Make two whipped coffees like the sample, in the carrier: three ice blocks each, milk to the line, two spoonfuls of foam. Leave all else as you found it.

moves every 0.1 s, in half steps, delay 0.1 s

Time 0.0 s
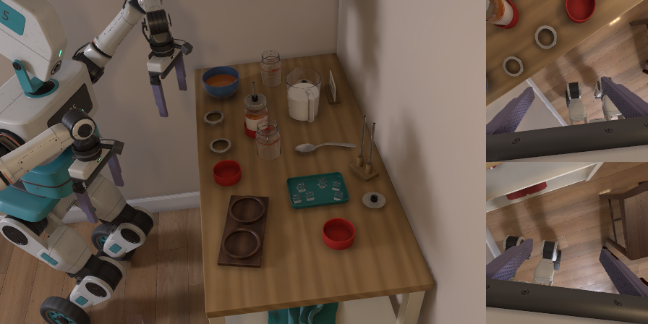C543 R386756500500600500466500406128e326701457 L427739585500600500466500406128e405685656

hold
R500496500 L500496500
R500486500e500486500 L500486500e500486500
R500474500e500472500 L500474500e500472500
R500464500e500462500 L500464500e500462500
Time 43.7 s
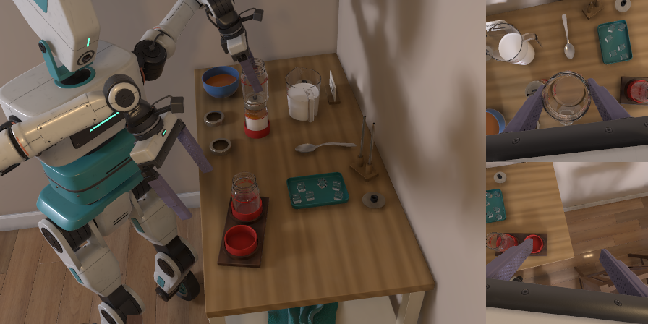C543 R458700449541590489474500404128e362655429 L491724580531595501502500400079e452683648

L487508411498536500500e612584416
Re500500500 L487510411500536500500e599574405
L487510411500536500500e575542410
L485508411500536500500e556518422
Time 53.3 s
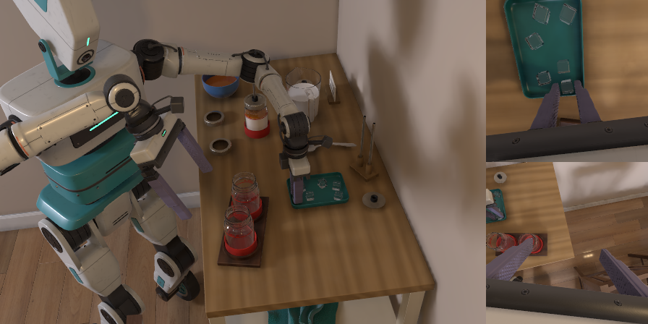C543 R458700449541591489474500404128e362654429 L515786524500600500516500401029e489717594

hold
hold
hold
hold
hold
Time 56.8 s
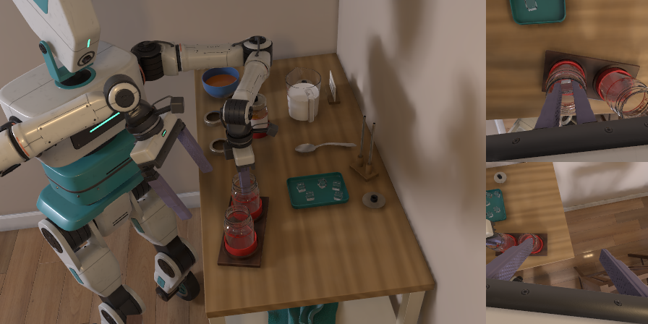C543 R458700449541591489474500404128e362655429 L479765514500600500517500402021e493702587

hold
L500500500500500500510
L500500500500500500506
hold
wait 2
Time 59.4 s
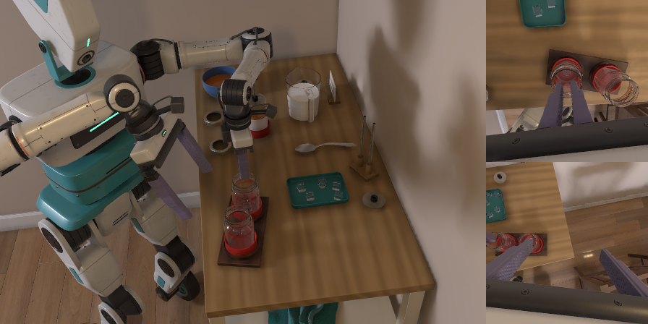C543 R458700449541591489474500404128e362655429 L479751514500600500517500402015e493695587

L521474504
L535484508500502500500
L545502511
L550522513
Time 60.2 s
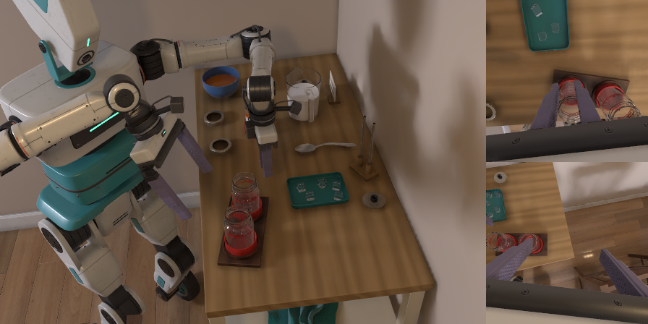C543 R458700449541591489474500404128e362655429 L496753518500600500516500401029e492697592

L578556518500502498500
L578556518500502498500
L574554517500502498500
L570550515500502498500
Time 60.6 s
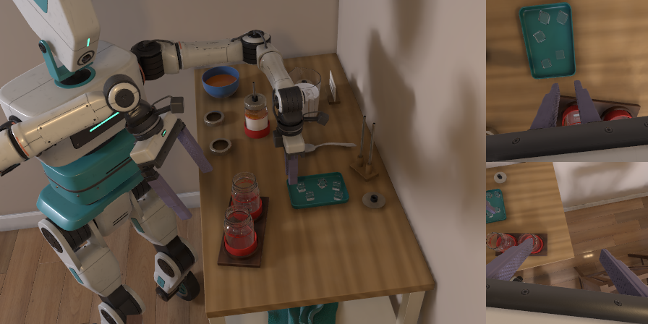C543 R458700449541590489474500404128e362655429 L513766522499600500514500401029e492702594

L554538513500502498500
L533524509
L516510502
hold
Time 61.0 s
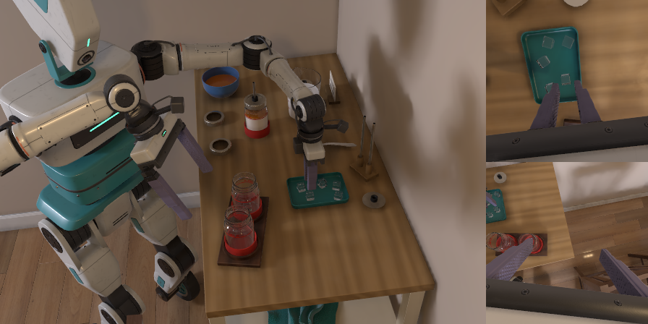C543 R458700449541591489474500404128e362655429 L525774525500600500513500401029e492704592

hold
hold
L498510500
L496524502
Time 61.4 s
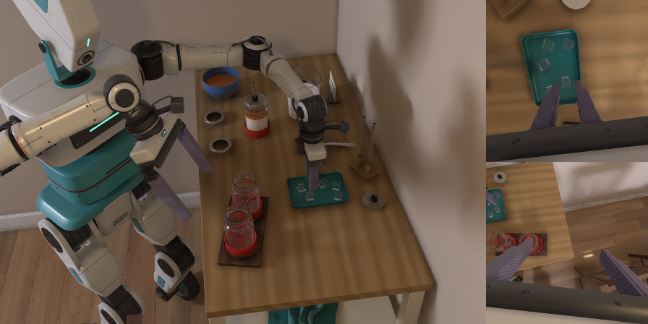C543 R458700449541591489474500404128e362655429 L526775525500600500513500401029e492705592

L494542503
L494552503500498500500
L496546502
L498530502
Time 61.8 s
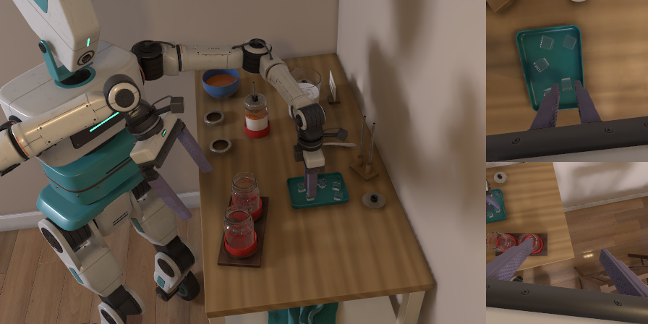C543 R458700449541591489474500404128e362655429 L525783525500600500513500401029e492708592

L498514500
L500504500
hold
hold
L500500500500500500471
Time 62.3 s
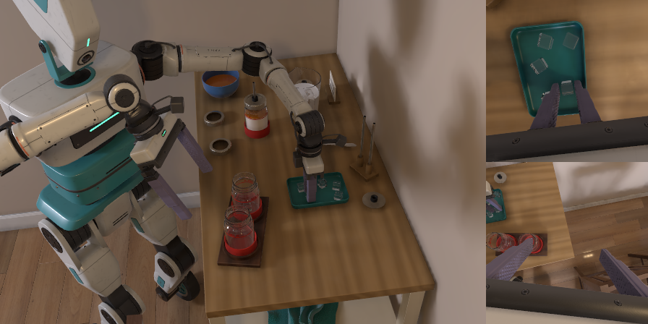C543 R458700449541591489474500404128e362655429 L525787525500600500514500401029e492709592

hold
hold
hold
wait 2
L500484500
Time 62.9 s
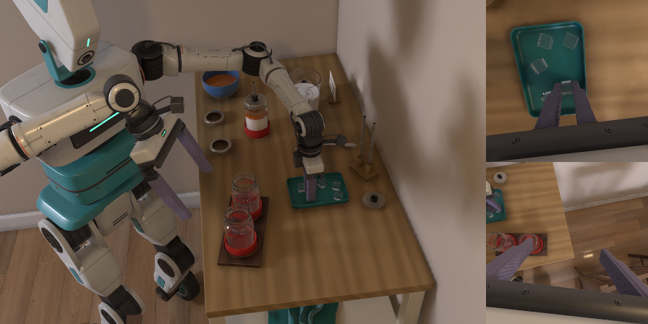C543 R458700449541591489474500404128e362655429 L525787525500600500514500401021e492709592

L496464498
L481440496
L465422492
L448420487500498502500e503464506
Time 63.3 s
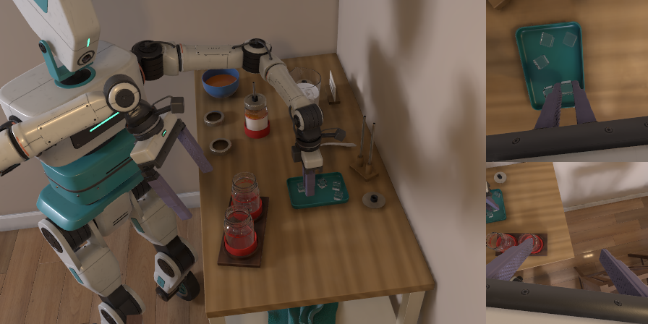C543 R458700449541591489474500404128e362655429 L523780525500600500514500401021e492707593

L436426484e502468502
L430430481502498502500
L426432481
L426434481500498502500
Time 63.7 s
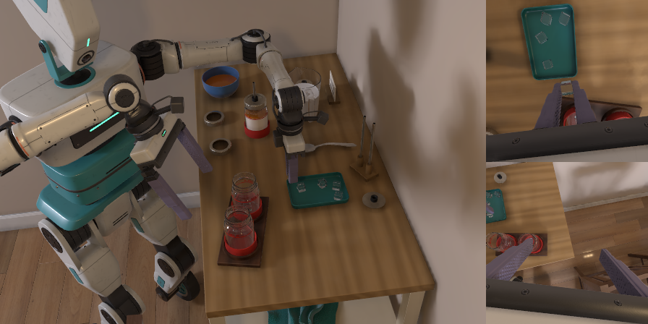C543 R458700449541591489474500404128e362655429 L510763522500600500515500401021e492700594

L426436481
L424440480500498502500
L422448480
L432466483
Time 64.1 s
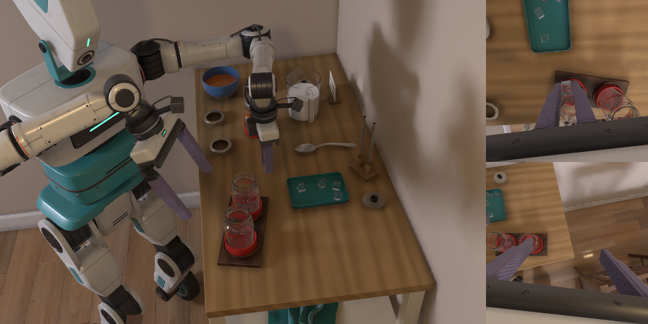C543 R458700449541591489474500404128e362655429 L493748517500600500516500401021e493695591

L446484485500498502500
L461504490
L473524493
L488546497500500500500
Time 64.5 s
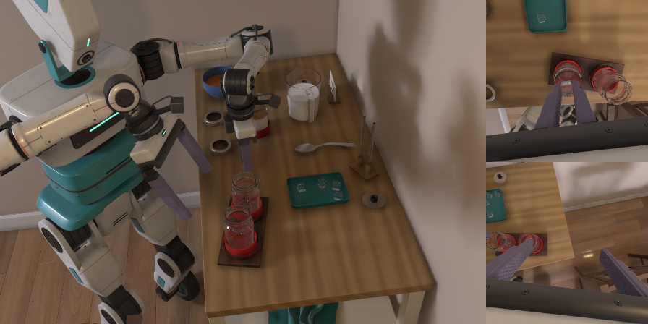C543 R458700449541591489474500404128e362655429 L481744514500600500517500402021e493694586

L496562498
L500566500
L500562500
L500550500e499516506
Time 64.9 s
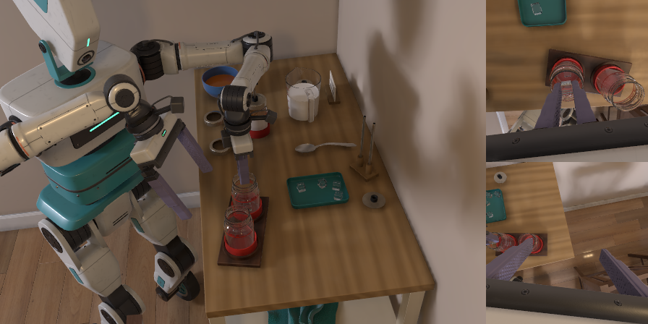C543 R458700449541591489474500404128e362655429 L479756514500600501518501402021e493699586

L500538500e501508506
Re500504500 L500520500
L500506500
hold
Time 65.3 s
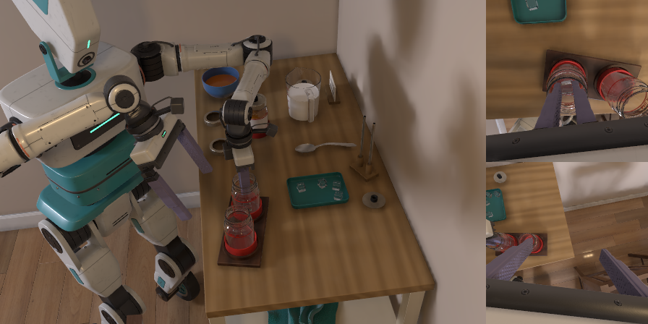C543 R458701449541591489474500404128e362655429 L479765514500600500517501402021e493701587

hold
L500498500500500500510
L500498500500500500506
hold
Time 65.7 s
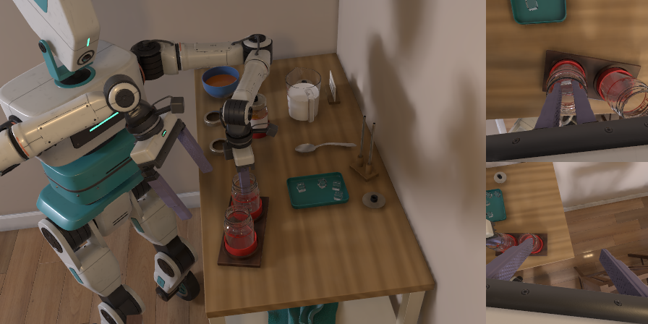C543 R458700449541591489474500404128e362655429 L479765514500600500517500402021e493701587

hold
hold
hold
hold
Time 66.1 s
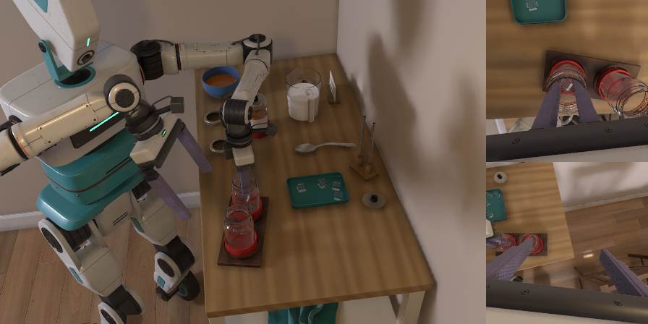C543 R458700449541591489474500404128e362655429 L479765514500600500517500402027e493701587

hold
L500500500500500500488
hold
hold
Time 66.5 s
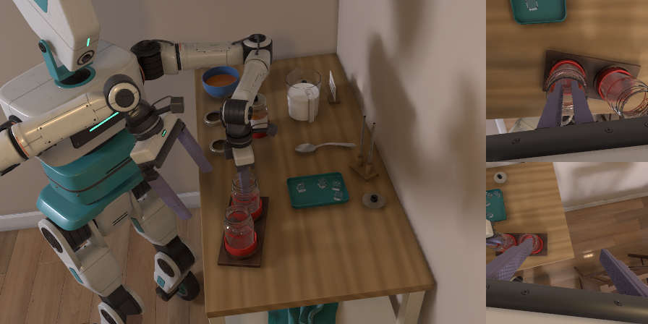C543 R458700449541591489474500404128e362655429 L479765514500600500517500402015e493701587

L500496500
L500490500
L500476500
L500460500
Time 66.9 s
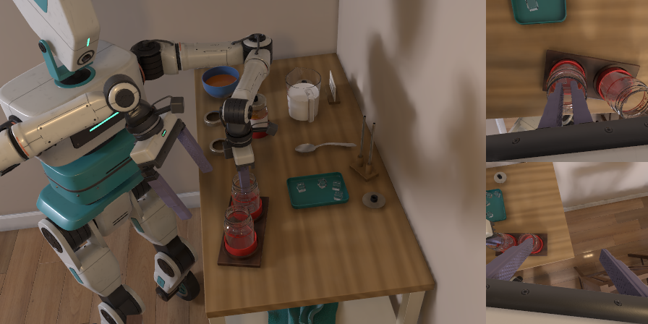C543 R458700449541591489474500404128e362655429 L479764514500600500517500402015e493700587

L500448500
L500440500
L500454500
L500480500
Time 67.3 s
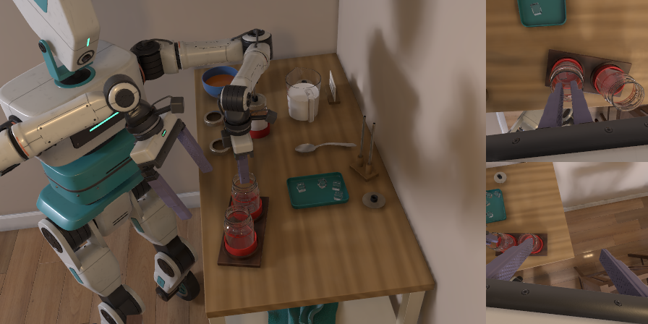C543 R458700449541591489474500404128e362655429 L479753514500600500517500402015e493696587

hold
hold
L515498509500500500514
L534496517500498500500
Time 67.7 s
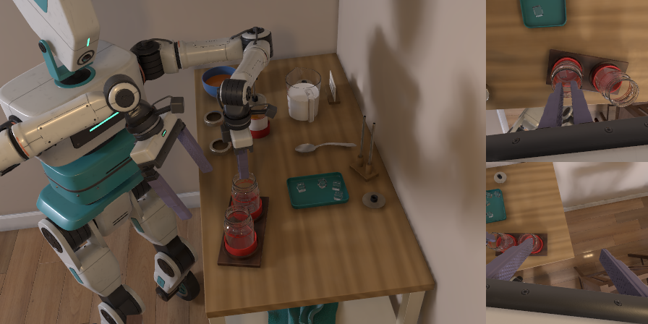C543 R458700449541591489474500404128e362655429 L479750514500600500518500402015e493695586

L559502528500496500500
L578516538500496500500
L585536542500496500500
L581552540500494498500
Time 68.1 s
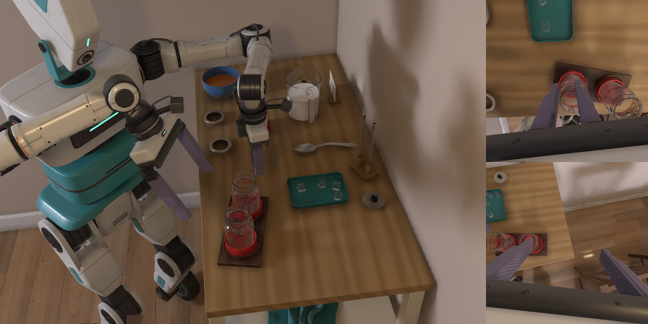C543 R458700449541591489474500404128e362655429 L491751520500600500520500402029e492696594

L576560536500494498500
L574562537
L572564535500496498500
L568560533
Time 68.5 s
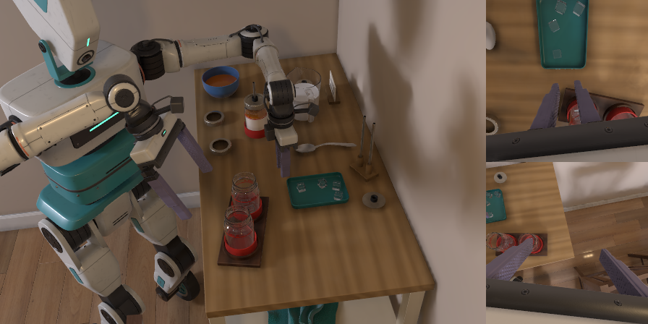C543 R458700449541590489474500404128e362655429 L508764528499600500523500403029e491701601

L553546525500496498500
L534530517
L515514509
hold
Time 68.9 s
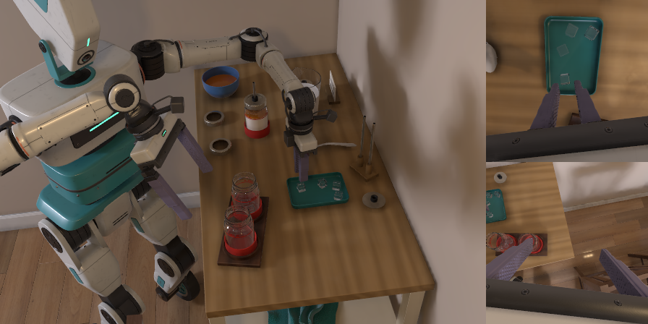C543 R458700449541591489474500404128e362655429 L520775534500600500526500403029e490704603

L500500500
hold
L500502500
L498510500
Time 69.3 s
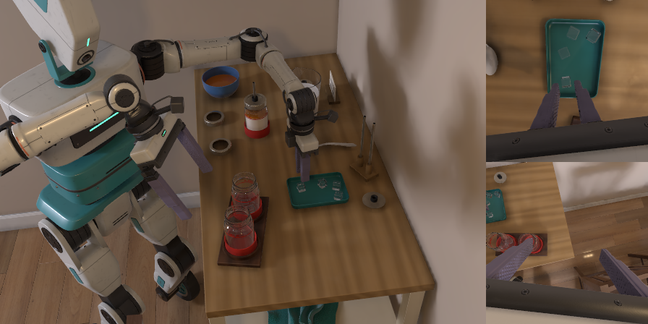C543 R458700449541591489474500404128e362655429 L520775534500600500526500403029e490704603

L498522500
L496540500500500502500
L494552501
L496544500
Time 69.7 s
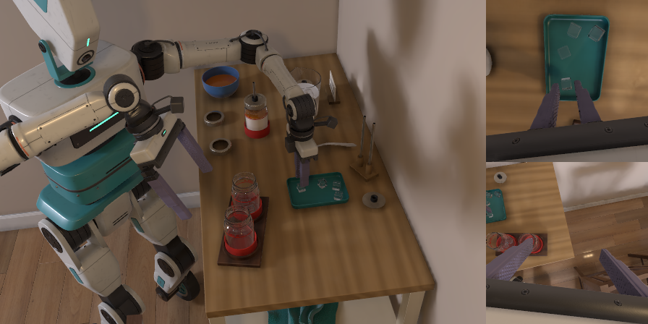C543 R458700449541591489474500404128e362655429 L520782534500600500526500403029e490706603

L498528500
L500514500
L500504500
hold
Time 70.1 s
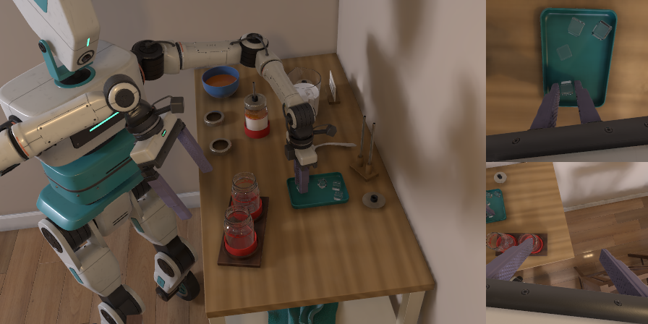C543 R458700449541591489474500404128e362655429 L519787535500600500526500403029e489708602

hold
L500500500500500500471
hold
hold
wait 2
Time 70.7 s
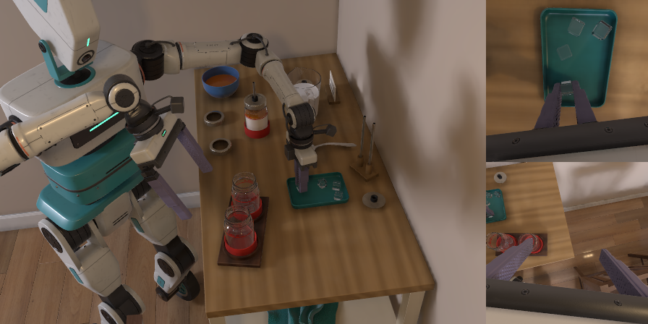C543 R458700449541591489474500404128e362655429 L519787535500600500526500403021e489708602

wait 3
L500480498
L496458498
L481432492500504500500
L464416482500510500500
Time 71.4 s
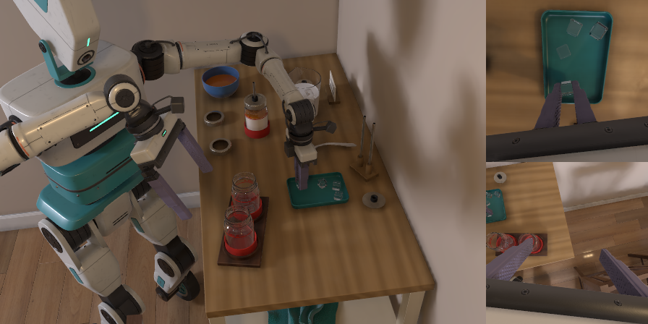C543 R458700449541591489474500404128e362655429 L519783534500600500526500403021e490707603

L447412473500514500500
L434420469500516500500e507470485
L430424465500516500500
L428426463500518502500
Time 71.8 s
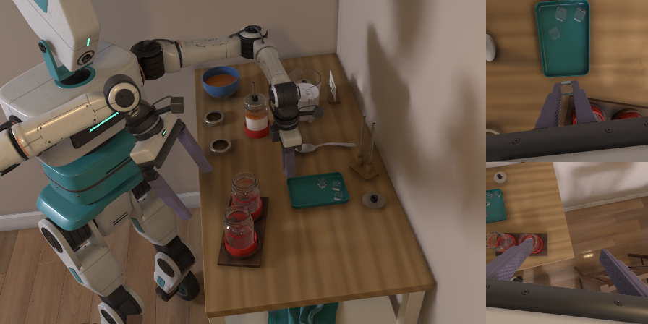C543 R458700449541591489474500404128e362655429 L508764529501600499516499401021e490701602

L426428461500518502500
L426434461500518502500
L428448463500518502500
L434464467500516502500
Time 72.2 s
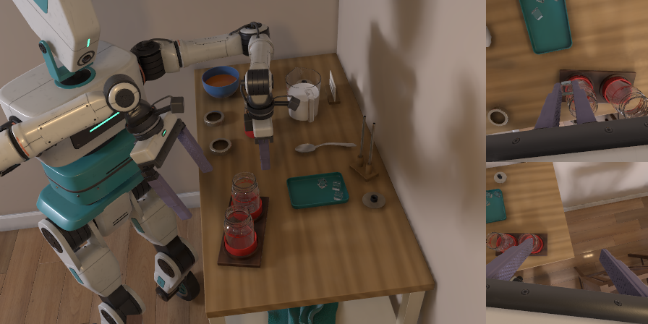C543 R458700449541591489474500404128e362655429 L492748520501600499502499400021e492695595

L447488471500512500500
L462510480500510500500
L479540490
L494560497
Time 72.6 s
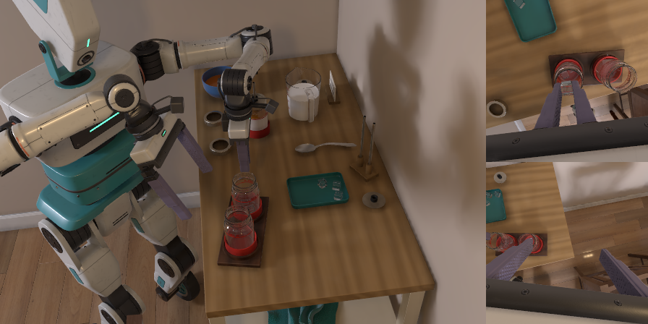C543 R458700449541591489474500404128e362655429 L480745514501600500492500400021e493694586

L500568500
L500566500e499522508
L500556498e499518506
L500544500e498516504
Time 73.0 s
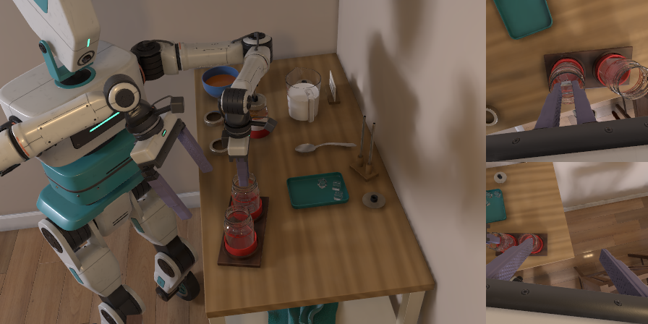C543 R458700449541591489474500404128e362655429 L479759514500600500492500400021e493700587

L500526500e500506504
Le500504502
hold
hold
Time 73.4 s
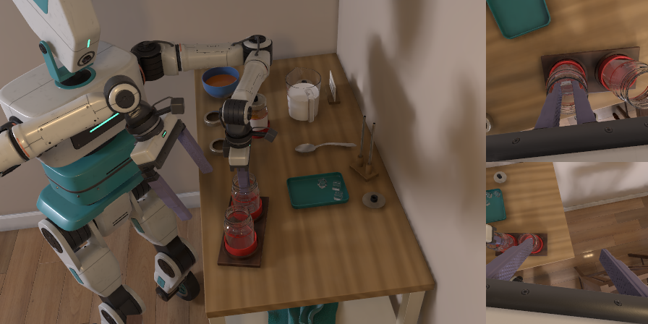C543 R458701449541591489474500404128e362655429 L479765514500600500492500400021e493702588

L500502500500500500510
L500500500500500500506
hold
hold
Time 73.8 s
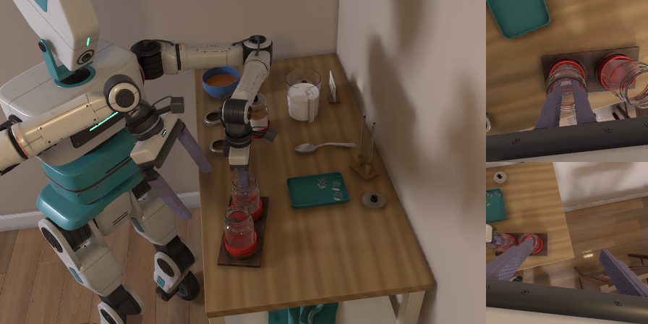C543 R458700449541591489474500404128e362654429 L479765514500600499492499400021e493702588

hold
hold
hold
hold
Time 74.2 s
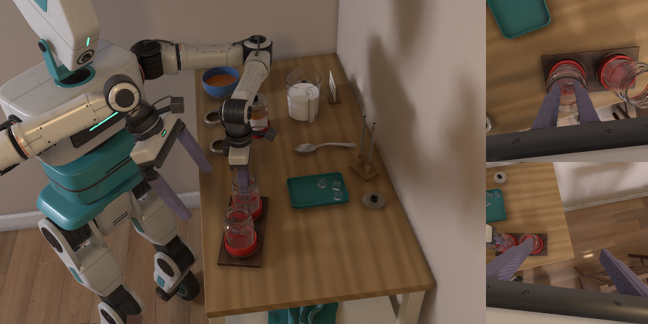C543 R458700449541591489474500404128e362654429 L479765514500600500492500400027e493702588

L502500500500500500488
hold
L500500500
hold
L500496500
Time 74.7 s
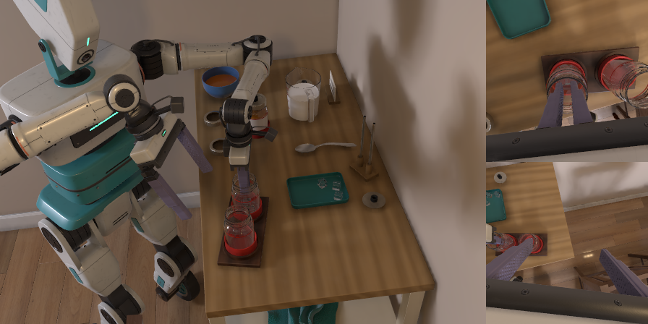C543 R458700449541591489474500404128e362654429 L479765514500600499492500400015e493702588

L500492500
L500478500
L500460500
L498446500
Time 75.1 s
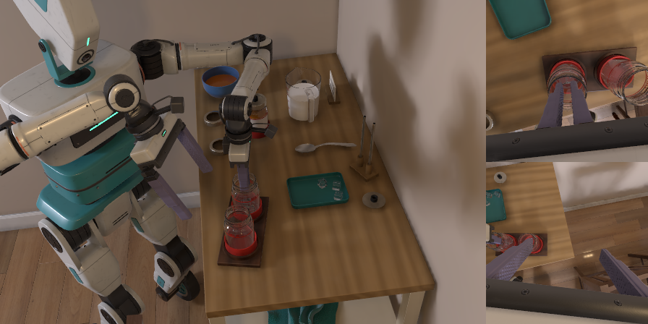C543 R458700449541591489474500404128e362654429 L479761514500600499492499400015e493701588

L500440500
L500454500
L500478500
L500496500
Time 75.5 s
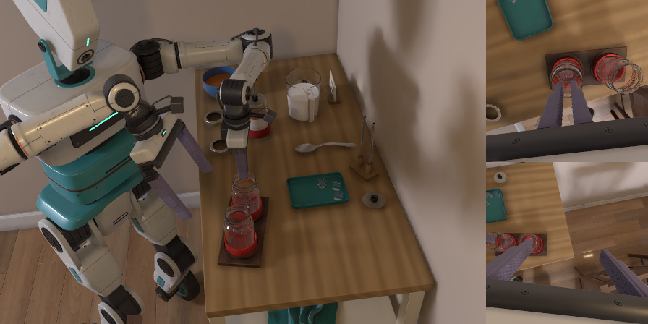C543 R458700449541591489474500404128e362654429 L479750514500600499492499400015e493696587

hold
hold
L517498506500496500514
L536496514500490500500
L563504526500484500500
